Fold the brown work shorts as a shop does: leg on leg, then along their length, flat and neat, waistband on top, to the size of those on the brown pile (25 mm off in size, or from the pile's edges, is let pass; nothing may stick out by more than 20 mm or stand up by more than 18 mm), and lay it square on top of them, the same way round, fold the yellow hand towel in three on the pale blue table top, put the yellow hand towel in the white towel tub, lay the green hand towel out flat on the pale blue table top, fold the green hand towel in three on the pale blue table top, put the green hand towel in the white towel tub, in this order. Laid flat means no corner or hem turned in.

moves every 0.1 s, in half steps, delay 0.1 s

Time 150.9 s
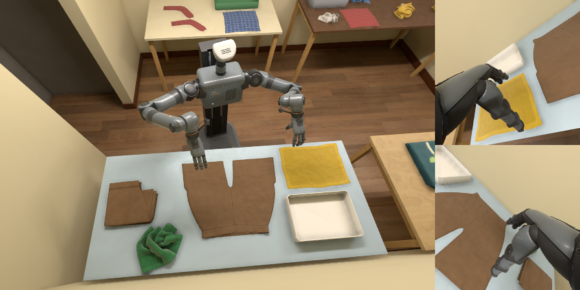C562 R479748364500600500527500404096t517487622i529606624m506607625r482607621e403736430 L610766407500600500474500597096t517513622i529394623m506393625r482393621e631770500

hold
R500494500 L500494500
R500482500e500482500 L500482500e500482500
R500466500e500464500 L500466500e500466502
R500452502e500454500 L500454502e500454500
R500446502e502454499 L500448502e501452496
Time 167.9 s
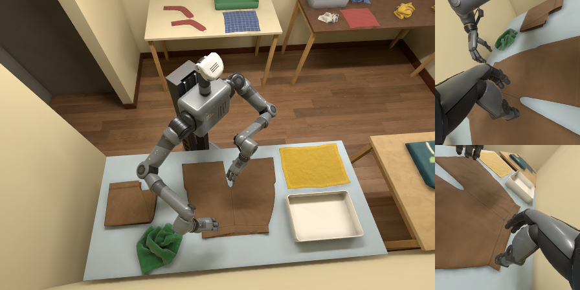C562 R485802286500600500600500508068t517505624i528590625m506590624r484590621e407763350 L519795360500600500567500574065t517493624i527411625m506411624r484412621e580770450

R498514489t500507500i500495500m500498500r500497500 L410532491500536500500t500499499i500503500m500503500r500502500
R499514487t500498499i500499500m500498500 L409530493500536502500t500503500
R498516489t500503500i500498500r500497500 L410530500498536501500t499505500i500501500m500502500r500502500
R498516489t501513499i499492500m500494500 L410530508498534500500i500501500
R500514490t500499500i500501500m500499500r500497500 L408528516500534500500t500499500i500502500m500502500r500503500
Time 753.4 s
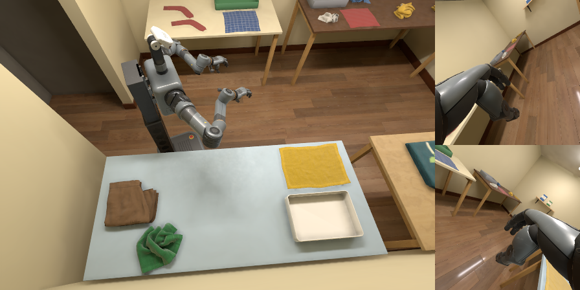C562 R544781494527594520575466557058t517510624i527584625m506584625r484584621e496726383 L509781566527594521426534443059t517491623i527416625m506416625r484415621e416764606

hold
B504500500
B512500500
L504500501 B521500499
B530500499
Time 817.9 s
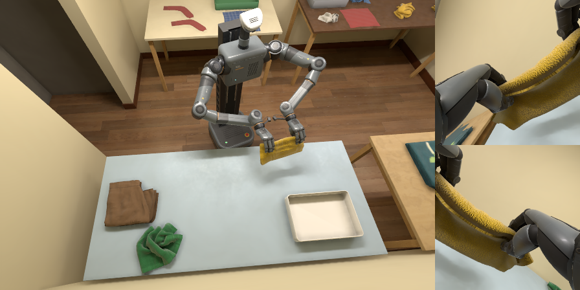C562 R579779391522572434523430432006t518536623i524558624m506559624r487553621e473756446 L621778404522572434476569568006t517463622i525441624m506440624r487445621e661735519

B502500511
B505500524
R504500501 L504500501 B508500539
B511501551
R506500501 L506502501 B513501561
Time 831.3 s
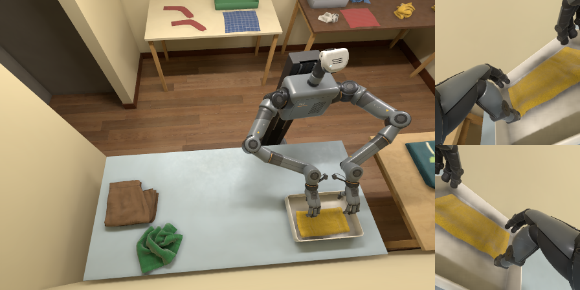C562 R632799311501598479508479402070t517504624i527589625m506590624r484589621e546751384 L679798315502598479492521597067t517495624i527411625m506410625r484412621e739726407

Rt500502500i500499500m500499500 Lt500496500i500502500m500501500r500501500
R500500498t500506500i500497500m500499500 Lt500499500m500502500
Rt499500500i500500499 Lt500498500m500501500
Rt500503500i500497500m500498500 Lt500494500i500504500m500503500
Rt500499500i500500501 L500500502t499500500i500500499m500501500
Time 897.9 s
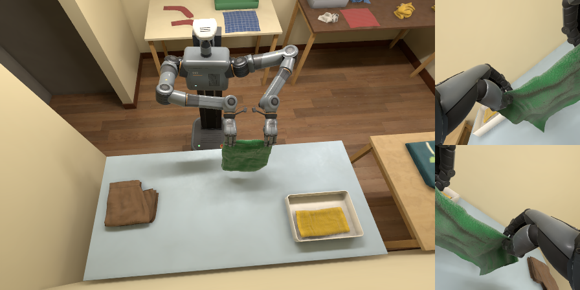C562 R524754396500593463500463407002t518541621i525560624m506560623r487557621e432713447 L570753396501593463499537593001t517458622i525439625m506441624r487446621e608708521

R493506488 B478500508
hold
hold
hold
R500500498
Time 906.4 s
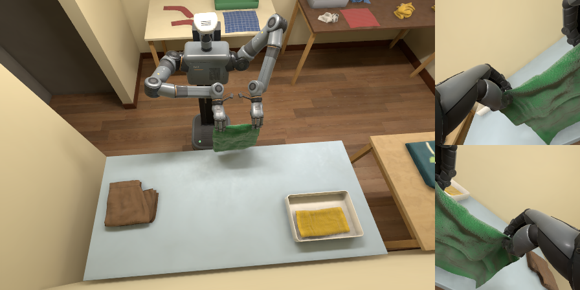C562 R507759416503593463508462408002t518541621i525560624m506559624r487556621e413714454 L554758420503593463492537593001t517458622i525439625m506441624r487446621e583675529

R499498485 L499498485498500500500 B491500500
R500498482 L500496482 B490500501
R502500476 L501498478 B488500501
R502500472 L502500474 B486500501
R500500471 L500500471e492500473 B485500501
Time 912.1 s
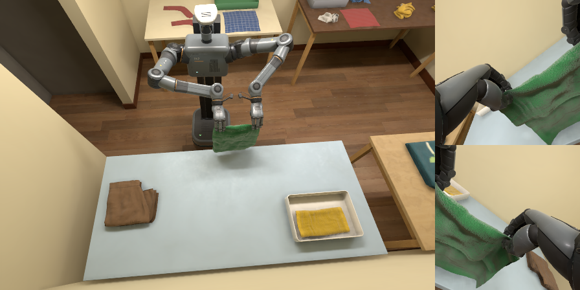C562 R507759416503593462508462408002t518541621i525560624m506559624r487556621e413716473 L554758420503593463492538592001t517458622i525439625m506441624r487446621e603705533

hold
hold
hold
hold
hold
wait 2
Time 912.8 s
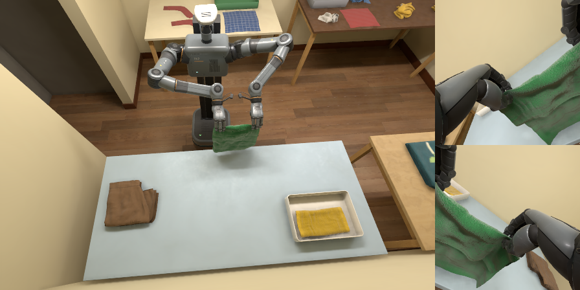C562 R507759416503593462508462408002t518541621i525560624m506559624r487556621e413716473 L554758420503593463493538592001t517458622i525439625m506441624r487446621e603705533

hold
R506500501498500500500 L506500501498500500500
R513500505496500499500 L514500503496500501500
R523500507492500500500 L525500508492500500500
R533500510490500500500 L533500510490500500500
R539500511488500499500 L537500511488500499500
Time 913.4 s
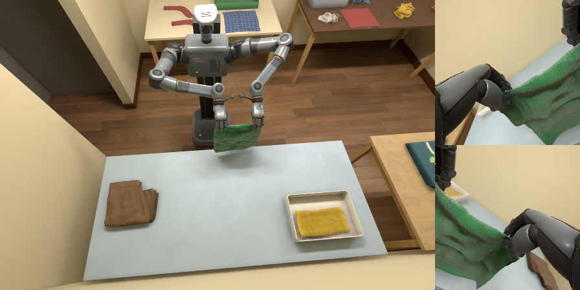C562 R511759417503591459508458409002t518541621i525560624m506559624r487556621e418717472 L558758420503591458493542591001t517458622i525439625m506441624r487446621e605707537

R537500511488500499500i499492498 L537500511488500499500
R535500510488500499500 L537502511488500499500
R533500510488500499500r500499500e531500497 L533500510490500500500
R525500506490500498500m500496499e529500499 L525500506492500500500
R518500504494500499500e516498500 L518500504494500499500
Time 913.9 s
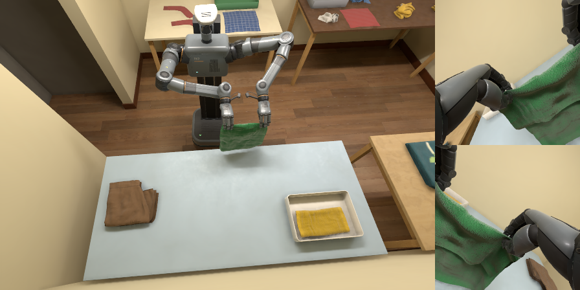C562 R521759419504586449507449414002t518541621i525560625m506559624r487555621e427718470 L567758423504586449493551586001t517458622i525439625m506441625r487446621e608710545

Re508500500 L510498502
hold
Rt500509497
L498500500
Ri499492497
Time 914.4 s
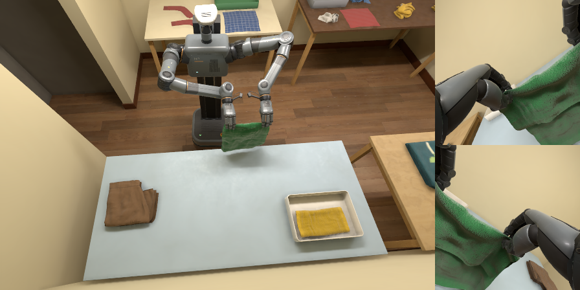C562 R522759419504585447507447415002t518541621i525560625m506559624r487555621e428718470 L569758423504585447493553585001t517458622i525439625m506440625r487446621e608711546

Rr500499500
hold
hold
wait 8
Le506510501
hold
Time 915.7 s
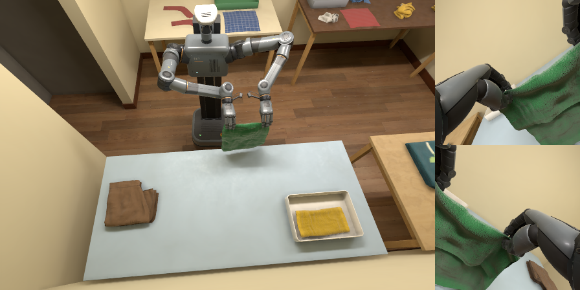C562 R522759419504585447507447415002t518541621i525560624m506559624r487554621e428718470 L569758423504585448493553585001t517458622i525439625m506440625r487446621e608711546

L500496500
Le505514503
hold
Le506518501
Le508524502
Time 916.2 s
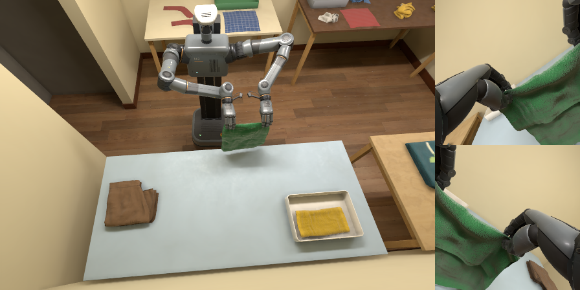C562 R522759419504585447507447415002t518541621i525560624m506559624r487554621e428718470 L569758423504585447493553585001t517458622i525439625m506440625r487446621e610715547

Le508528502
Le508534502
L502500500e509542504
Le508552502
R500500500 L500502498e506544499
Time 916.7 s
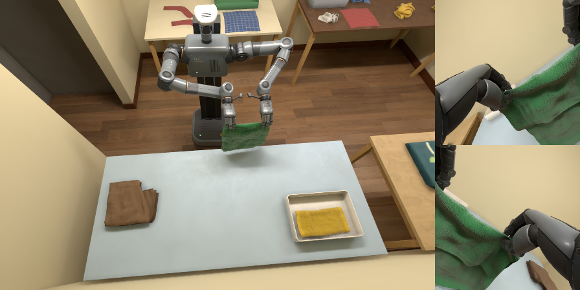C562 R522759419504585447507447415002t518541621i525560624m506559624r487554621e428718470 L569758423504585447493553585001t517458622i525439625m506440625r487446621e612725547

R501502496 L499504496
R501508488 L500508490
R501514480 L502512482
R500520471 L504518472498498500500
R502524464498500500500 L505526462
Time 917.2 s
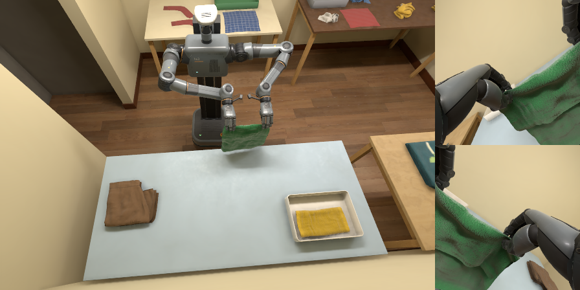C562 R522761416504585447507447415002t518541621i525560624m506559624r487554621e428720470 L569760420504585447493553585001t517458622i525439625m506440625r487446621e612728543

R504530456e513510499 L504530456
R505532452 L505534454
R503534451500500500500 L503536453
R502536455 L502536455
R502538455500500500500 L502538457502500500500
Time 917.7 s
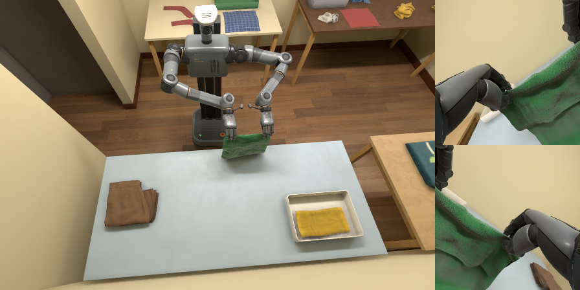C562 R523770403504585447507447415002t518541621i525560624m506559624r487554621e432725470 L570769407504585447493553584001t517458622i525439625m506440625r487446621e610744532

R504540458 L504542458
R504540458502500500500e522522501 L504542458e490524481
R504542458e524520502 L503542460500500500500e481534469
R501542459 L503540460
R501542459500500498500 L503544460502500500500
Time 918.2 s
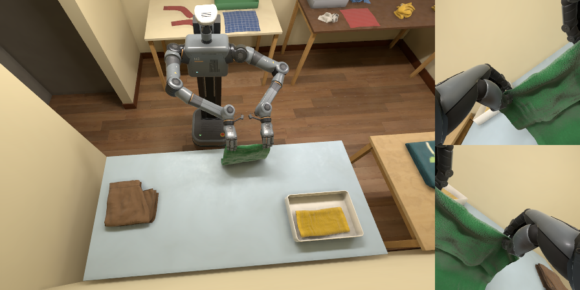C562 R524782392503586448507448415002t518541621i525560624m506559624r487554621e439732470 L571781396504585448493552585001t517458622i525439625m506441625r487446621e605755523

R502540457 L504540458
R504542458 L504544458
R503540460502500500500 L503540460500500500500
R502536464 L504536464
R501530469 L502530472502500500500
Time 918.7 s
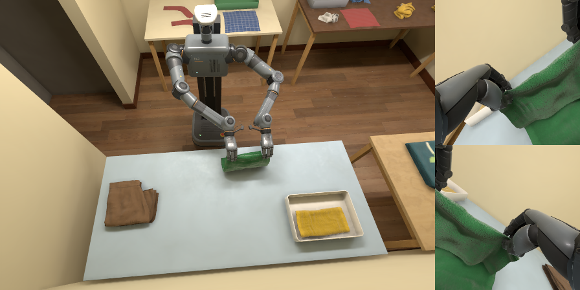C562 R525793380504586450507450414002t518541621i525560624m506559624r487554621e448742473 L572792384504586449493551586001t517458622i525439625m506441625r487446621e598762514

R501524478 L501526478
R502516484 L502518484
R500510490 L500510490
R499504494 L501504494
hold
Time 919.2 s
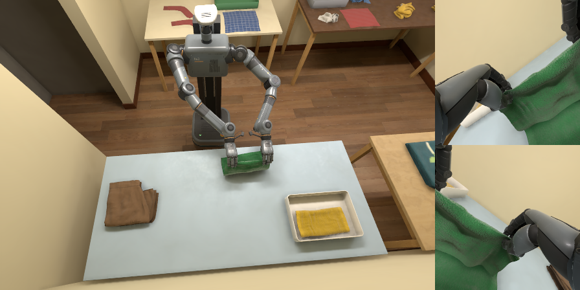C562 R526799375504586450507450414002t518541621i525560624m506559624r487554621e454746476 L572798379504587450493550586001t517458622i525439625m506441625r487446621e594765510

hold
hold
hold
hold
L501500502
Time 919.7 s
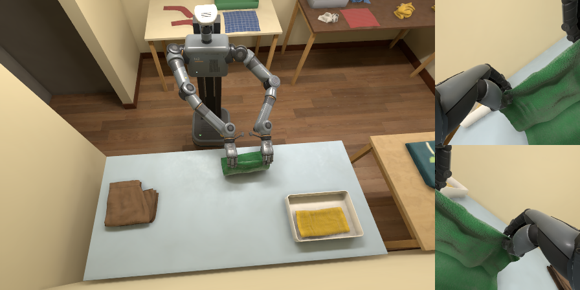C562 R526799375504586450507449414002t518541621i525560624m506559624r487554621e454746476 L573798379504586450493550586001t517458622i525439625m506441625r487446621e594765510

hold
hold
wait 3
R500500502
R499502504500498500500 L499502506
R500506508 L498504510498498500500
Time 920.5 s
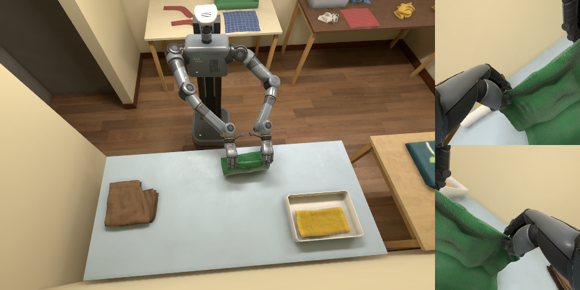C562 R526799375504586450507449414002t518541621i525560624m506559624r487554621e453746476 L573798379504587450493550586001t517458622i525439625m506441625r487446621e594765511

R499510514500496500500e485492494 L496508518498496500500
R499516522498494500500 L494514525498496500500
R496520526494494499500 L494520534494496499500
R497528532494494499500 L495526538492494498500e502532537
R497530532492496498500 L497530540492494498500e499532539
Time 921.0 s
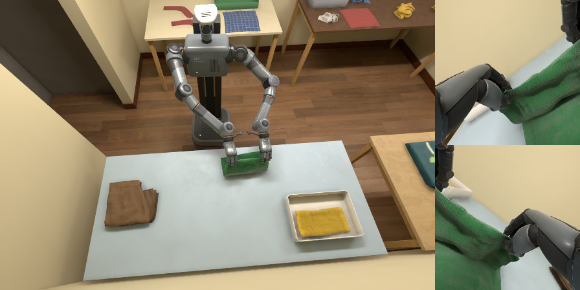C562 R525804381507585447511447416002t518541621i525560624m506559624r487554621e447747474 L572802387507584447489554584001t517458622i525439625m506440625r487446621e595771518

R497530530492496498500 L495530538492496498500
R497532530492494498500 L495532538492496498500
R497534530492494498500 L493534537492496500500
R496532528490496498500e493516503 L496534536492496500500
R496534526490496500500e497516503 L496536536490496498500
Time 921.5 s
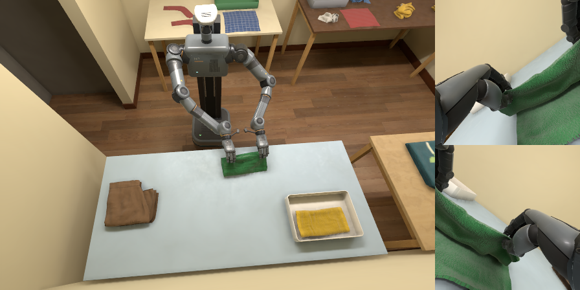C562 R524812389511580441513440421001t518542621i525560624m506559624r487554621e443751474 L571811397510580441486560579001t517458622i525439625m506440625r487446621e591781529

R500534527492496500500 L496538534490496498500
R498536526494496499500 L495538532492496498500
R497530520494498499500 L496532526494498499500
R498526516494498499500 L497528522494498499500
R499518512 L499520514
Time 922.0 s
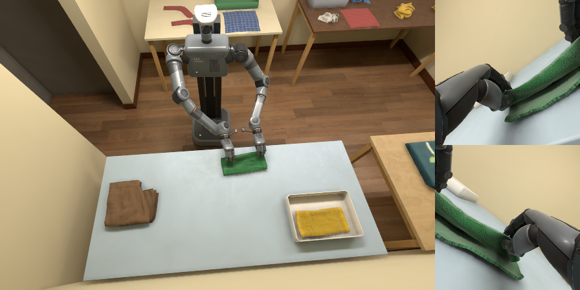C562 R524821395513575436515434426001t518542621i525560624m506559624r487554621e442757476 L570819404513575435485566574001t517457621i525439625m506440625r487446621e584791539

R499510506498500500500 L498512508498500500500
R500504502498500500500 L500504502498500500500
L500502502
hold
hold
R496500499 L496500499
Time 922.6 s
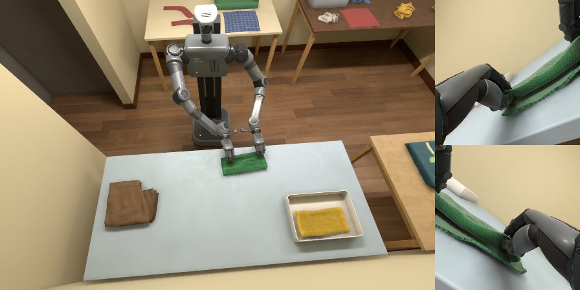C562 R524822396514575435515433427001t518542621i525560624m506559624r487554621e442758476 L570821405514574434485567573001t517457621i525439625m506440625r487446621e583792540

R492502498498500500500 L492500498498500500500
R490502500 L490500500
R490500500496500499500 L492500500498500501500
hold
L500500500498500500500
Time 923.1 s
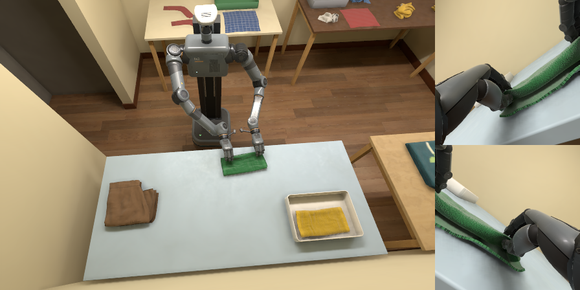C562 R522822396514573433515432428001t518542621i525560624m506559624r487554621e441758476 L568821405513573433485568572001t517457621i525439625m506440625r487446621e581793540

L500500500e504496499
hold
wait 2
R500500500
Lt502492497i499509497
Lt502493498m500504498
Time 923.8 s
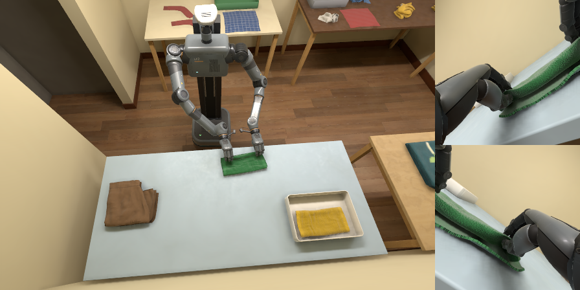C562 R522822396514573433515432428001t518542621i525560624m506559624r487554621e441758476 L568821405514573433485568571001t517458622i525439625m506440625r487446621e582792540

Rt500507498i499493498r500501500 Lt501495498i499508497
Rt499500500i500496499m500499500r500504500 Lt501501500i500504498m500501499r500497500
R500498500t499490502i500503500m500505500r499508500 L500498502t500510502i500498500m500497500r499492500
Rt499485502i501507500m500508500r499511500 Lt500515502i501493500m500492500r499493499
Rt499488502i500505500m500505500r499507500 Lt500512501i500495500m500495500r499492500
R498498500t500490500i501507500m500506500r499508500 L500498500502500500500t500510500i501493500m500493500r499491500
Rt500495500
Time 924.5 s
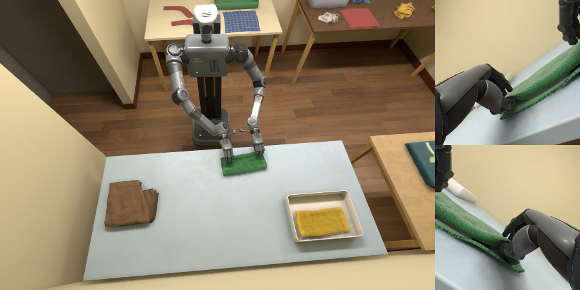C562 R522822396514573433515432428021t517528624i525565625m506566624r486565621e441758476 L568821405514573433485568571021t517472623i525435624m506435624r486436621e582792540

Lt500503500
hold
hold
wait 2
R498500508t500499500m500501500r500501500 L496500507m500499500r500499500
R498500516t500498500i500502500m500502500r500502500 L494500515t500502500i500498500m500498500r500498500
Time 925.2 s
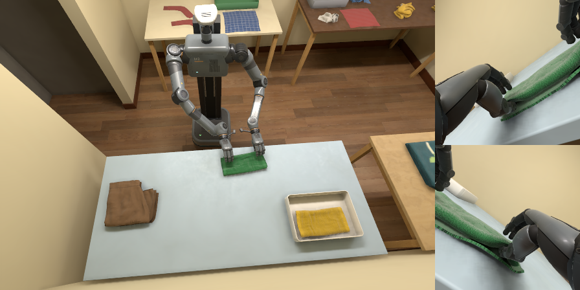C562 R522822396514573433515432428029t517524624i526570625m506570624r485570621e441758476 L568821406513573434485568572029t517476623i526430625m506430624r485430621e582792540

R496498526501500502500e489488493 L494498527499500498500
R494496536t500498500i500502500m500502500r500502500e483486492 L494496536t500503500i500497500m500498500r500497500
R491494539t500497500i500503500m500503500r500503500e479488493 L493496537502500500500t500503500i500497500m500497500r500497500
R491494539504500501500 L491494537504500501500
R491490537506500501500t500495500i500505500m500505500r500505500 L489492537504500501500t500505500i500496500m500495500r500496500
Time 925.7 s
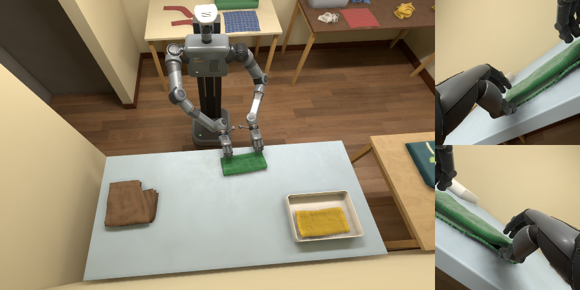C562 R520821405513574434516433427036t517521624i526573625m506573624r485574621e436755474 L566820415514574434485567572037t517480623i526426625m506426624r485426621e584791548

R494488536506500501500t500497500i500502500m500502500r500502500 L492488535506500501500t500503500i500498500m500498500r500498500
R496488526504500501500t500496500i500504500m500504500r500504500 L494488527t500504500i500496500m500496500r500496500
R498492518504500501500t500497500 L496492518504500501500
R498496508 L498496508
hold
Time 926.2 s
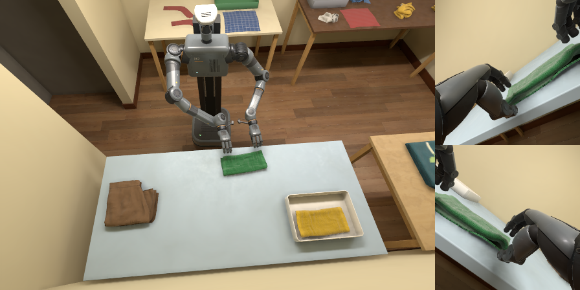C562 R519819412513577437516436425046t517516624i526578625m506578624r485578621e431753473 L565818421513577437485564575046t516484623i526422625m506421624r485422621e586789553

hold
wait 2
R498500501500502500500 L498500500 B500500502
R493500503 L496500499 B501500504
R493500503 L494500501500502500500 B502500507
R491500502500502500500e499494498 L489500502 B503500510
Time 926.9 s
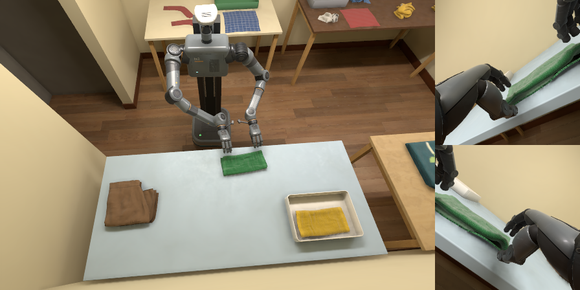C562 R519819412513577437516436425047t516515624i526578625m506578624r485579621e432753473 L565818421513577437484564575046t516484623i526422625m506421624r485422621e586789553

R487502505 L487500501500502500500 B504500513
R482500506500504500500 L484500500500504500500 B505500516
R476500505500504500500 L478500499500504500500 B506500518
R470500503500506500500 L472500496500506500500e500500490 B506500519
R464500504500506500500 L467498492500508500500e501500488 B506500520
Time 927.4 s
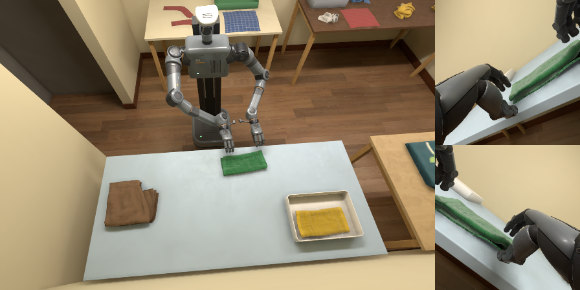C562 R523819412514577438518436425047t517515624i526578625m506578624r485579621e434752466 L569818423515577437482564574046t516485623i526422625m506421624r485422621e587790556

R460500505500508500500 L463500491500508500500e497504487 B507500521
R458500505500508500500 L461500493500508500500e495506487 B507500522
R456502502500508500500 L459500491500508500500e493506486 B507500523
R454500502500508500500 L457500490500508500500e493506486 B507500523
R454500504500510500500 L457500490500508500500e493506484 B508500523
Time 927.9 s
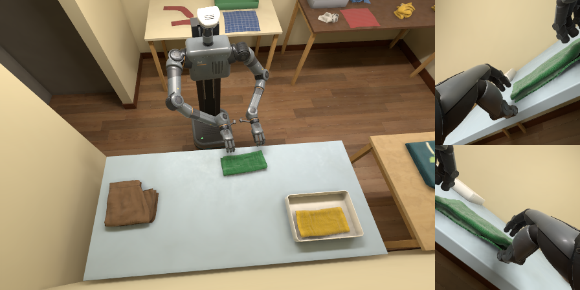C562 R524819413515577438519436425047t517515624i526578625m506578624r485579621e435751458 L570818424516576438482564574046t516485623i526422625m506421624r485422621e586791557

R454500504500510500500 L456500488500508500500e493506484 B507500522
R454500502500508500500 L458500488500510500500e493506484 B507500522
R455500500500508500500 L458500488500510500500e495506485 B506500520
R456500502500508500500 L460498489500508500500e495506485 B506500518
R459500501500508502500 L461500489500508500500e493506484 B505500516
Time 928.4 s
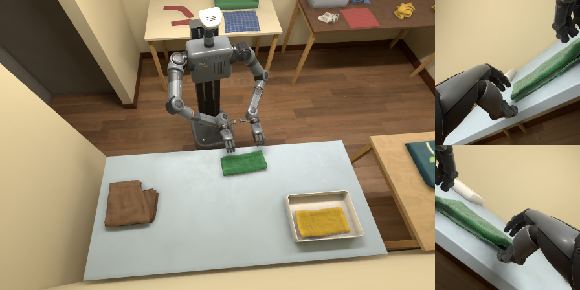C562 R524819413515577438518436425047t517515624i526578625m506578624r485579621e436751450 L569818424516577438482564574046t516485623i526422625m506421624r485422621e585793557

R461500499500508502500 L464498488500508500500e495504485 B505500515
R466500498500508500500 L468500488500506500500e495504485 B504500513
R471500500500506500500 L474500490500506500500 B503500509
R476500498500506500500 L478500491 B502500506
R480500497 L481500492500504500500 B501500504
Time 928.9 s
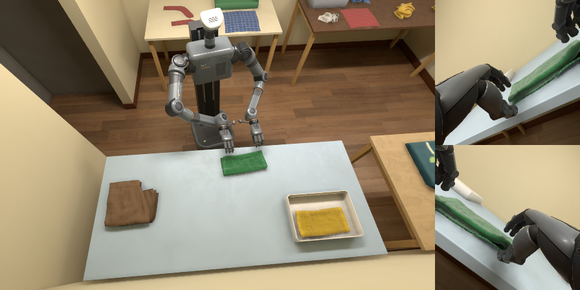C562 R521819412513577437517436425047t517515624i526578625m506578624r485579621e435750446 L567818422515576437484565575046t516485623i526422625m506421624r485422621e584794555

R484500496500502500500 L485500492
R488500497500502500500 L489500495500502500500
R492500500500502500500 L493498496500502502500
R494500501e502494499 L497498497
R498500500
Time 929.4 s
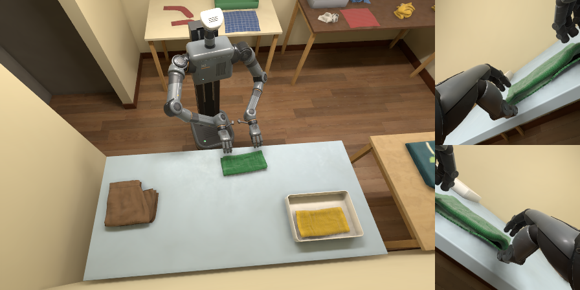C562 R519819411513577437516436425047t517515624i526578625m506578624r485579621e434750446 L565818421513576437484564575046t516485623i526422625m506421624r485422621e584795554

L498500500
R500500500
hold
hold
hold
R500496500502500500500 L500498498502500500500
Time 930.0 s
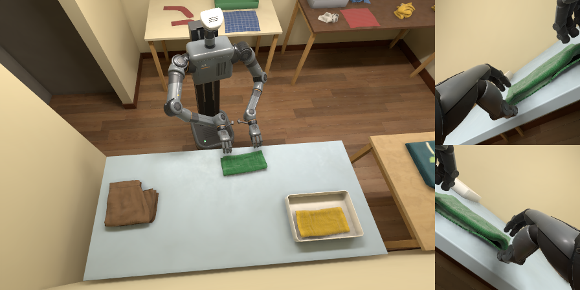C562 R519819411513577437516436425047t517515624i526578625m506578624r485579621e434749446 L565818421513576437484564575046t516485623i526422625m506421624r485422621e583795554

R500494498504500501500 L503494497504500501500
R501488494508500502500 L503486495508500502500
R504482493512500503500 L504480493512500503500
R502476490518502504500 L507474487516500504500
R504474491522502503500 L509472486521502505500
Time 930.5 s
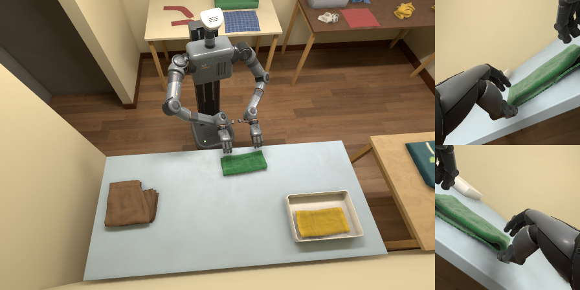C562 R519815410511583445517444419047t517515624i526578625m506578624r485579621e432745445 L566814419511582444483557580047t516485623i526422625m506421624r485422621e589791549

R505472489524502503500 L508472485526502504500
R505474489526502504500e495462495 L508474485526502504500
R505480489528502504500 L505480489527502506500
R506488491528500504500 L504486491527500506500
R508494494526500504500 L501494494527500506500
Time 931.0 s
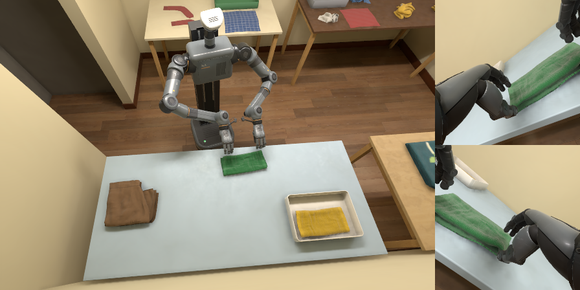C562 R521810408507594467517466408047t517515624i526578625m506578624r485579621e429737444 L567809416506594466483535592047t516485623i526422625m506421624r485422621e598780537

R508498494526500502500 L501498496527500508500
R508500494526498502500 L501500494526500510500
R510502494526498502500 L501502494524500510500
R510504492526500502500 L499502496525500508500
R508506494526500502500e511486498 L499504496527500508500e503476462
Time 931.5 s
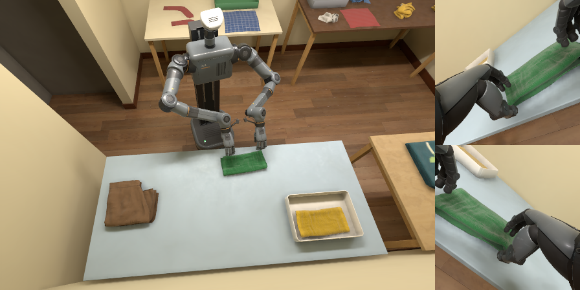C562 R523811407505600491518491402047t517515624i526578625m506578624r485579621e430734444 L567809416498599490481510598047t516485623i526422625m506421624r485422621e600774528

R507506496527500500500e513484497 L499506496527502508500
R505508497527498500500 L501510496525502508500
R503514497520498501500 L501516496519500506500
R503522497514500501500 L500522498513500505500
R500534500 L500534500
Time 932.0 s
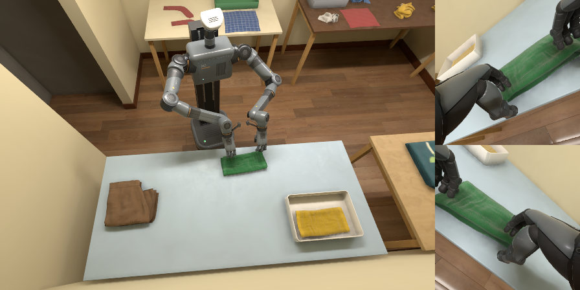C562 R524815406504599513519512403047t517515624i526578625m506578624r485579621e433733444 L566813416492599510483488598047t516485623i526422625m506421624r485422621e599771520

R500542500 L500540500
R500536500 L500534500
R500520500 L500522500
hold
R500502502 L500502502
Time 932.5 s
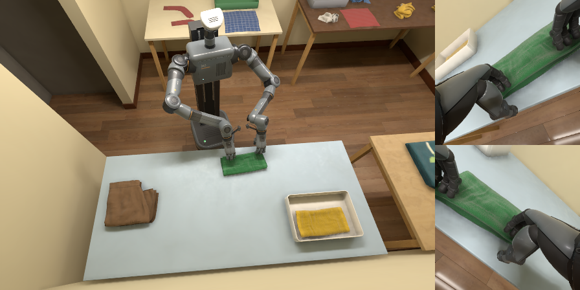C562 R524822406504599513519512403047t517515624i526578625m506578624r485579621e434737444 L566821416492599511483488598047t516485623i526422625m506421624r485422621e597773520

hold
hold
hold
R500504500 L500504500
R500508500 L500508500
R500510502 L500510502
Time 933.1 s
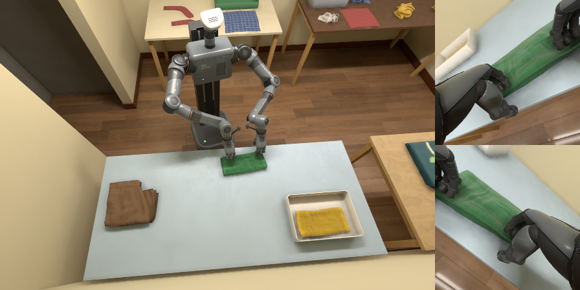C562 R524823407504599513519512403047t517515624i526578625m506578624r485579621e435738444 L566822416492599511483488598047t516485623i526422625m506421624r485422621e597774521

R500510502 L498510501
R500510502 L498512501
R500510502 L498512501
R500512502 L500512502
R502510500 L500512502
